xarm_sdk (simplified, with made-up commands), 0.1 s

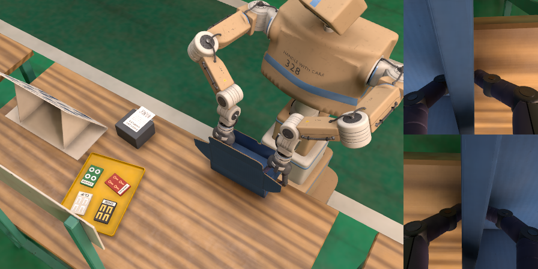R 441 -147 874, 24 4 -97, -8 100 2, 13, tips 0 -12 145, 0 18 144. L 423 87 873, 25 0 -97, -9 100 -2, 4, tips 0 9 143, 0 -11 141. Base. Camera 1230 369 2333, -46 -36 -81, -61 79 0
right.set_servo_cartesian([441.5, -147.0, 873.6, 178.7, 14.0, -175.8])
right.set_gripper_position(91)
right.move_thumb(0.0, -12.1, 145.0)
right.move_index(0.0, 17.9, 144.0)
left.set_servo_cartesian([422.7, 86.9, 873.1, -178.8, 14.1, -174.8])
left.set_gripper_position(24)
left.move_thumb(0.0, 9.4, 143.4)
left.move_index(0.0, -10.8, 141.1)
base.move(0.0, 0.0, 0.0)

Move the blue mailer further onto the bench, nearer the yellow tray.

right.set_servo_cartesian([440.7, -145.2, 874.9, 176.0, 14.0, -176.3])
right.set_gripper_position(0)
right.move_thumb(0.0, 14.9, 130.0)
right.move_index(0.0, -9.6, 130.7)
left.set_servo_cartesian([422.1, 85.3, 874.2, -176.3, 13.7, -174.2])
left.set_gripper_position(0)
left.move_thumb(0.0, -14.7, 130.4)
left.move_index(0.0, 7.5, 132.5)
